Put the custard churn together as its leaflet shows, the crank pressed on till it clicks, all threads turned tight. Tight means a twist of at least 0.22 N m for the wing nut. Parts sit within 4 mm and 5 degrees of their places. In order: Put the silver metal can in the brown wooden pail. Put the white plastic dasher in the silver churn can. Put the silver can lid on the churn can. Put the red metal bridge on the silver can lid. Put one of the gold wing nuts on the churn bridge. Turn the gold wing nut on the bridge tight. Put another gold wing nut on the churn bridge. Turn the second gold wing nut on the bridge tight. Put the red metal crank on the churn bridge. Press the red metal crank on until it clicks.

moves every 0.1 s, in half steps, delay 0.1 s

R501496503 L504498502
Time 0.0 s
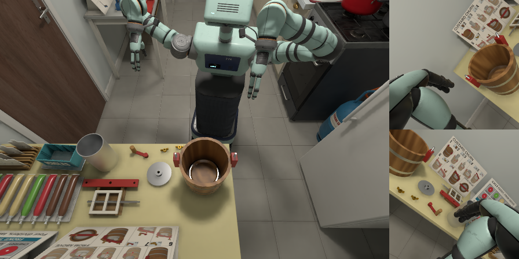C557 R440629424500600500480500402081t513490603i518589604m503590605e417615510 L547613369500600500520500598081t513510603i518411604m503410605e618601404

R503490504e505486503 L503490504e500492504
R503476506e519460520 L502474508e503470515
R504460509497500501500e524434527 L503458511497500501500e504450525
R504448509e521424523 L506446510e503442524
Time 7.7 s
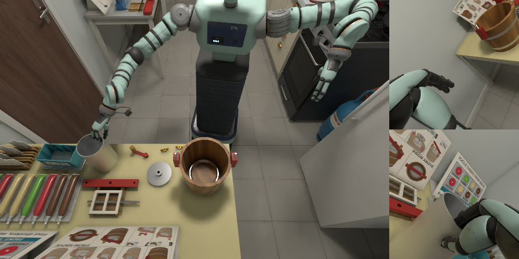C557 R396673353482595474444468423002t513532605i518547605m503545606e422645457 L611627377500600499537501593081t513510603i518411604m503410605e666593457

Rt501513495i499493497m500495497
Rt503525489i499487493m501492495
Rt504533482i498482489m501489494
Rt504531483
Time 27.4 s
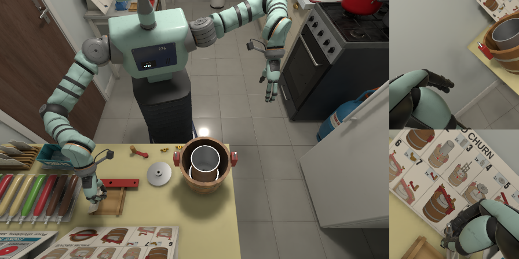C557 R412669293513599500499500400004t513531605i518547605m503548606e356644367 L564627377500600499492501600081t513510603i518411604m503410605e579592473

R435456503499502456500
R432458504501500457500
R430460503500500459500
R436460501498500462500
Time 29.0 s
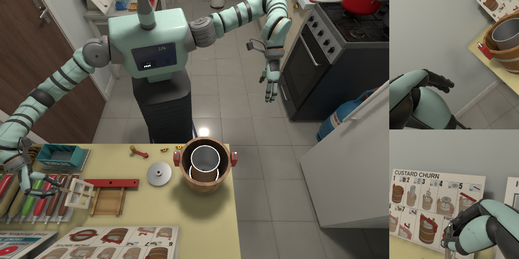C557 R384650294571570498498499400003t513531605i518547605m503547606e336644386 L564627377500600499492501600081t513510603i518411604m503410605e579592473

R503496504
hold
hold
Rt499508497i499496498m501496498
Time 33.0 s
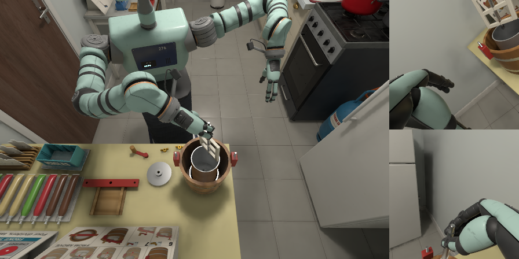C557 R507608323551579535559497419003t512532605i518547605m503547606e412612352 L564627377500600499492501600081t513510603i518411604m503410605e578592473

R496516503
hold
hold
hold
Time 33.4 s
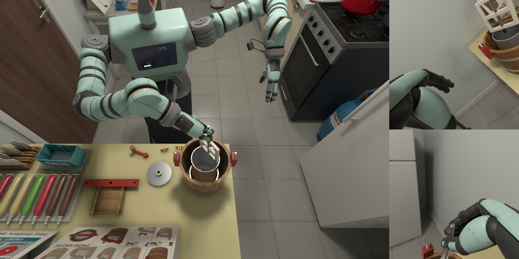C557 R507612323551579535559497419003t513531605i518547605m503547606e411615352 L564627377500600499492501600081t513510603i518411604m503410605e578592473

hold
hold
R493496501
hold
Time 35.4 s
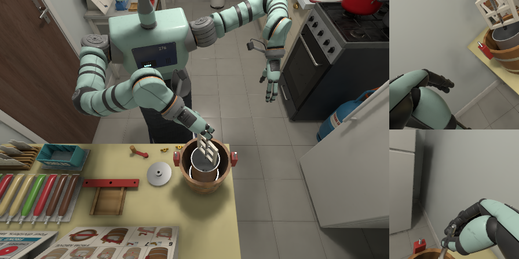C557 R507611324543587525560494420003t513531605i518547605m503547606e412611353 L564627377500600499492501600081t513510603i518411604m503410605e578592473

R496496503
hold
R496498503
R496504503
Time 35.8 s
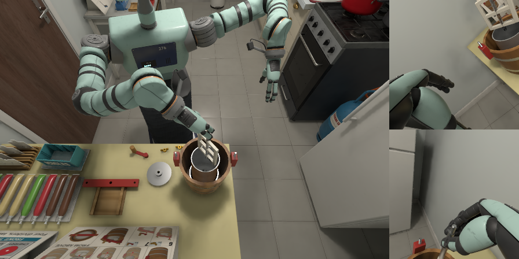C557 R507611324542587525560494420003t513531605i518547605m503547606e412611353 L564627377500600499492501600081t513510603i518411604m503410605e578592473

R495512502
R495514502497500501500
R496510503
R496508503
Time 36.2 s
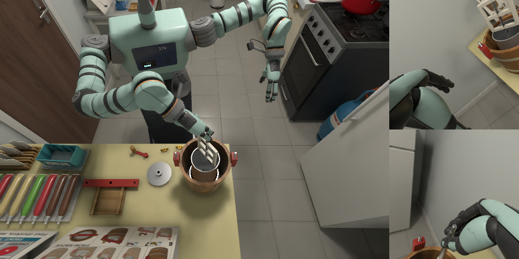C557 R507615324542588524560493420003t513531605i518547605m503547606e411613352 L564627377500600499492501600081t513510603i518411604m503410605e578592473

R496508503
R496508503
R496508503t502507498i500497499m500495497
R496512503
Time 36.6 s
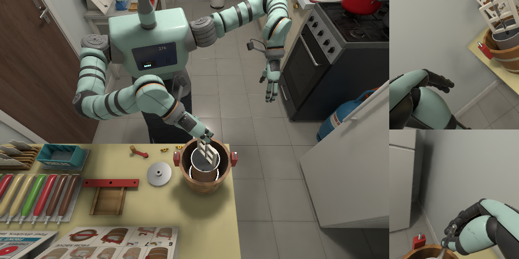C557 R507617324542587524560493420003t513531605i518547605m503547606e411615352 L564627377500600499492501600081t513510603i518411604m503410605e578592473

R497514501
R497508501
hold
hold
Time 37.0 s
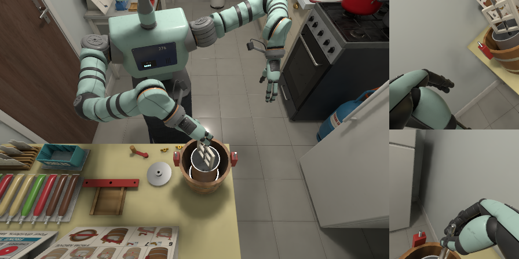C557 R507620323542587524560493420003t514531605i518547605m503546605e410617352 L564627377500600499492501600081t513510603i518411604m503410605e578592473

Rt499508497
R496498503
R496510503
R496528503
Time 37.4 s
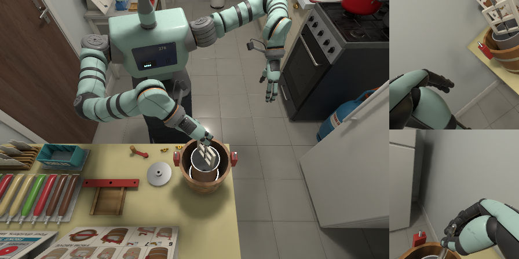C557 R507621324542587524560493420003t513531605i518547605m503546605e410617352 L564627377500600499492501600081t513510603i518411604m503410605e578592473

R496546503
R496558503
R496566503
R497568501
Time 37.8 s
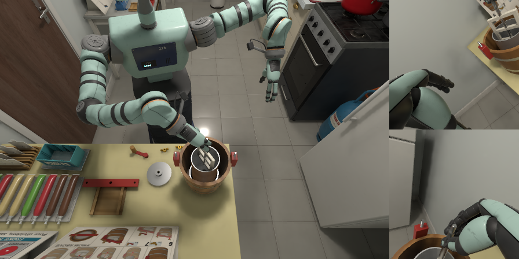C557 R507633324542588524560493420003t513531605i518547605m503546605e408624352 L564627377500600499492501600081t513510603i518411604m503410605e579592473

R497566501
R498562504
R498554504
R496542503
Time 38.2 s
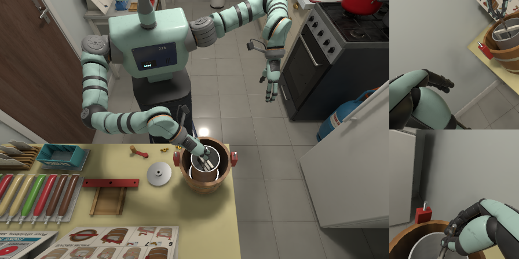C557 R507648324542587524560493420003t513531605i518547605m503546605e407633353 L564627377500600499492501600081t513510603i518411604m503410605e578592473

R496528503
R496518503
hold
R497498501
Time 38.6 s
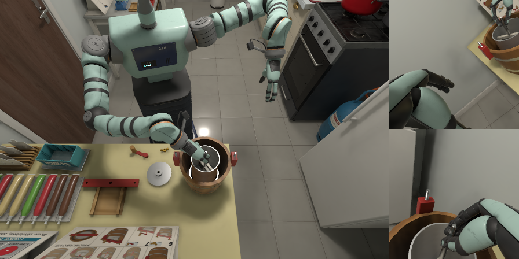C557 R507654324542588524560493420003t513531605i518547605m503547605e406638355 L564627377500600499492501600081t513510603i518411604m503410605e578592473

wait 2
R496498503t500506498m501497499
Rt500502500i500499500m500499500
R497496501t500499500i500501500m500501500
Rt500499500i500501500m500501500
Rt500498500i500502500m500502500
Rt500498500i500503500m500503500
Rt500494500i500506500m500507500
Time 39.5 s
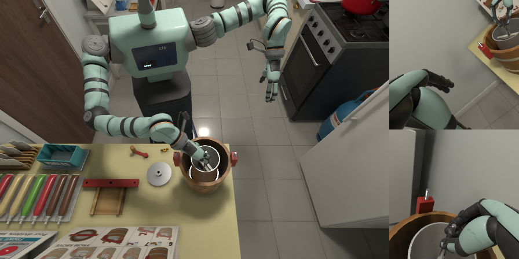C557 R507654324542588524560493420007t513529605i518549605m503548606e406638355 L564627377500600499492501600081t513510603i518411604m503410605e579592473

Rt500491500i500509500m500510500
Ri500507500
hold
hold
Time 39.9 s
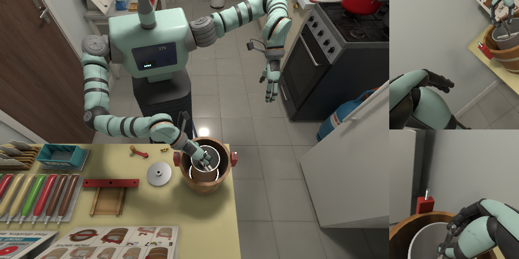C557 R507654324542588524560493420024t513521605i518557605m503558606e406638355 L564627377500600499492501600081t513510603i518411604m503410605e579592473

hold
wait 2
R496472503
R496448503
R496432503499498502500
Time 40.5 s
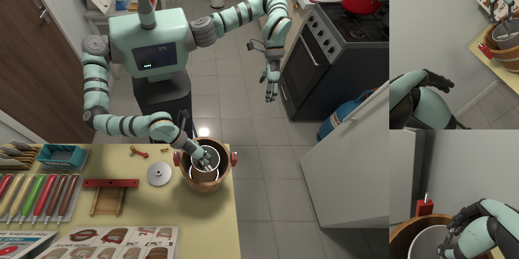C557 R507651324542587524560493420026t513520605i518558605m503559606e406637354 L564627377500600499492501600081t513510603i518411604m503410605e579592473

R492426502498498504500t500498499i500502500m500502499
R473436503497498505500t500493499i500508500m500507499
R450458504497498505500t500490500i500510500m500510500
R420480504495496509500
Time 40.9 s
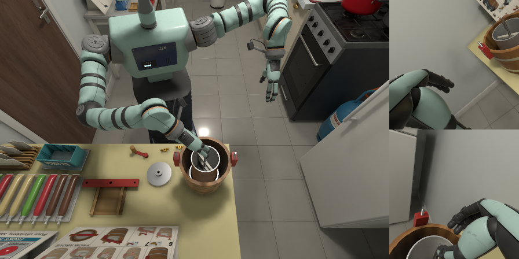C557 R503637324539589523561494421034t513517604i518563605m503563605e406628352 L564628378500600499492501600081t513510603i518411604m503410605e578592473

R396500502493494512500
R384512503492492514500
R382522506491492516500
R387536506489492519500
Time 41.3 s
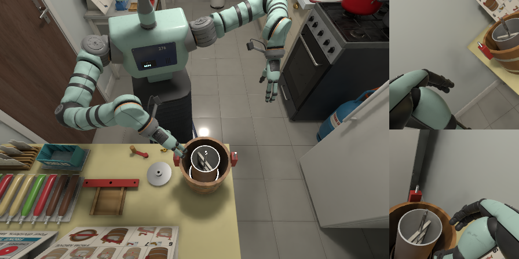C557 R480638324530593519565494424046t513510605i518568605m503569605e388628352 L564627377500600499492501600081t513510603i518411604m503410605e579592473

R394552506489492519500e419526522
R413570505489492519500
R432588504490492518500
R455604503489492517500
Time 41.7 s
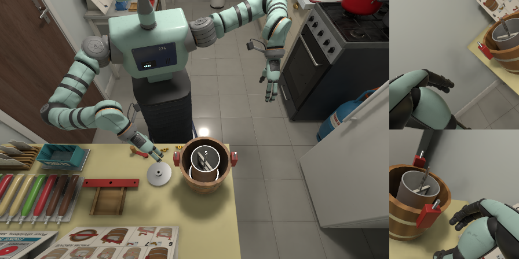C557 R460652325517598511569497428046t513510605i518568605m503569605e370633357 L564627378500600499492501600081t513510603i518411604m503410605e579592473

R473612503489492517500
R486612504490494515500
R495608504491494513500
R498594504492496510500
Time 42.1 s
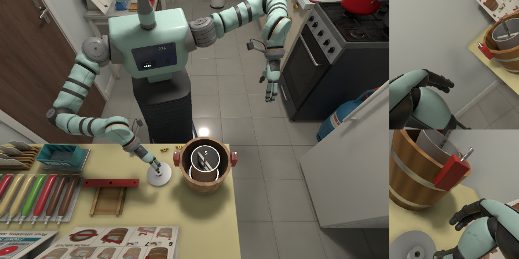C557 R454677325505600504573499432046t513510605i518568605m503569605e365644362 L564627377500600499492501600081t513510603i518411604m503410605e579592473

R499574502494496506500
R499552502496498503500
R498534504496500503500
R498518504
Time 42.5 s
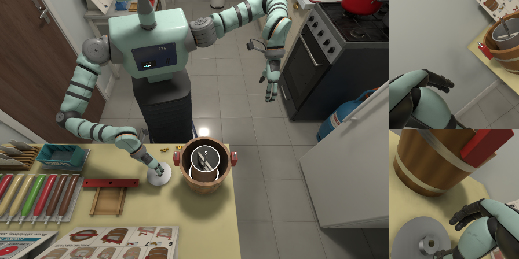C557 R454692325501600501575500434046t513510605i518568605m503569605e367653366 L564627377500600499492501600081t513510603i518411604m503410605e579592473

hold
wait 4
R500496500
hold
hold
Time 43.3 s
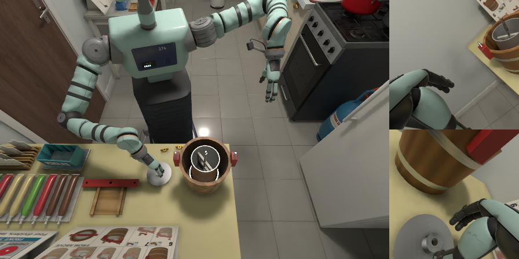C557 R454694325500600500575500434046t513510605i518568605m503569605e367654366 L564627377500600499492501600081t513510603i518411604m503410605e579592473

hold
R501512503
R504528505
R503536504500498500500
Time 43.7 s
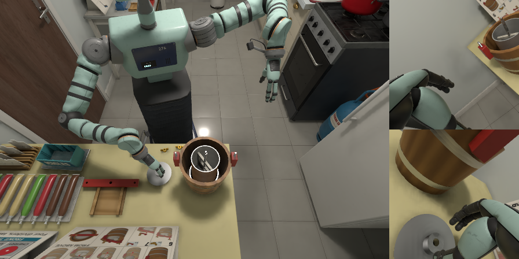C557 R455696325500600500575500434046t513510605i518568605m503569605e368655366 L564627377500600499492501600081t513510603i518411604m503410605e579592473

R499538502t500504500i500497500m500497500
R499532502t500506500i500495500m500495500
R499522502t500506500i500495500m500495500
R499508502t500505500i500495500m500495500
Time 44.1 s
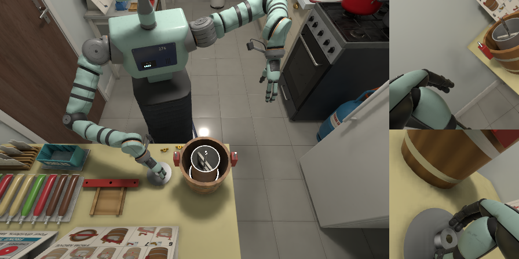C557 R455704325500600500575500434039t513514605i518565605m503566605e369659368 L564627377500600499492501600081t513510603i518411604m503410605e579592473

Rt500505500i500495500m500495500
R497498501t500505500i500496500m500495500
Rt499500500i500496500m500495500
Ri500496500m500495500
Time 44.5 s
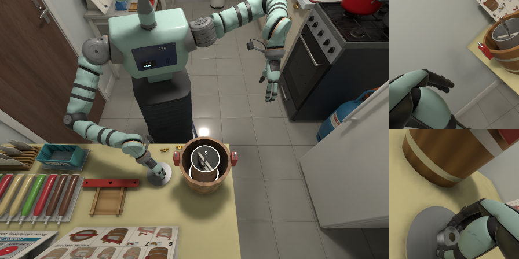C557 R455705325500600500575500434029t513518605i518560605m503560605e369660369 L564627377500600499492501600081t513510603i518411604m503410605e579592473

Ri500496500m500495500
Rt500507498i499498499m500499499
Rt501513497i499497499m500499499
hold
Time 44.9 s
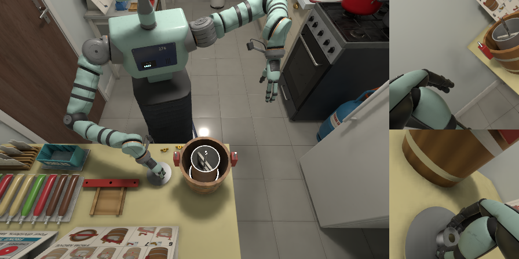C557 R455705325500600500575500434026t513518605i518557605m503557605e369660369 L564627377500600499492501600081t513510603i518411604m503410605e579592473

Rt501511498i500495499m501497499
R499496502i500494498
R499494502i500493498m500496498
R499488502
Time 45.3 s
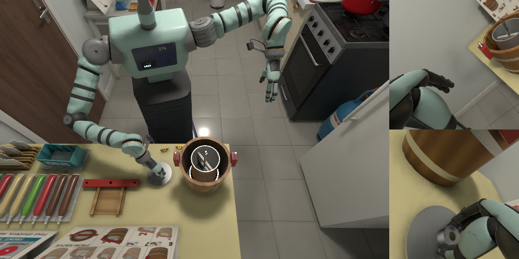C557 R455705325500600500575500434025t513520604i518558605m504558605e369660369 L564627377500600499492501600081t513510603i518411604m503410605e579592473

R499474502t500511498
R499456502
R497428501m501496499
R497404501t501513497i500492498
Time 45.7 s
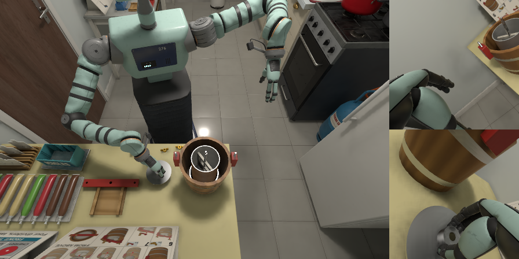C557 R455698325500600500575500434025t513520604i518558605m503557605e368658368 L564627377500600499492501600081t513510603i518411604m503410605e579592473

R499386502t501514496i500491498m501495499
R499374502
R499370502e505432471
R499368502i499491498e510428474
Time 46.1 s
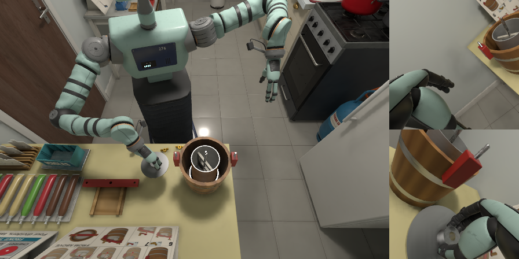C557 R455673325500600500575500434024t513521604i518558605m504558605e367645362 L564627377500600499492501600081t513510603i518411604m503410605e579592473

R499368502e512422475
R502368501
R507368499
R512370500
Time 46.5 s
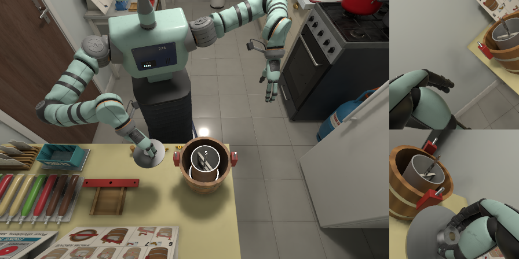C557 R456645325500600500575500434024t513521604i518558605m504558605e369628356 L564627377500600499492501600081t513510603i518411604m503410605e579592473

R522386501
R534406500
R549440497500502500500
R562478495
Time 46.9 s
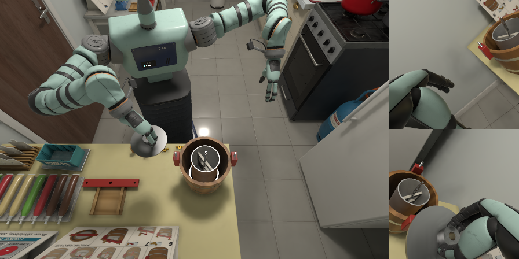C557 R462623325500600500575500434024t513521604i518558605m504558605e377611353 L564627377500600499492501600081t513510603i518411604m503410605e579592473

R575516493e575516489
R582544492
R571554496
R551550498
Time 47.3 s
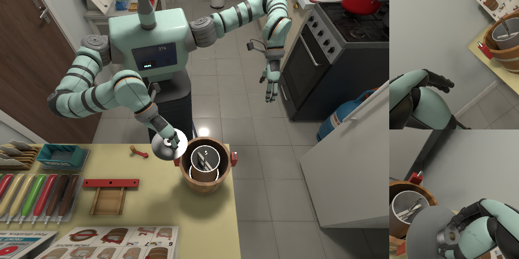C557 R479628323499600501575501434024t513521604i518558605m504558605e393612351 L564628377500600499492501600081t513510603i518411604m503410605e579592473

R525542500
R506532501
R497518501
hold
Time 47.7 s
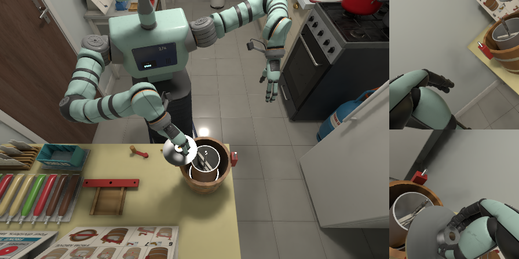C557 R485637322499600501575501434024t513521604i518558605m504558605e399618351 L564627377500600499492501600081t513510603i518411604m503410605e578592473

hold
hold
R511496504
R527498506498500499500
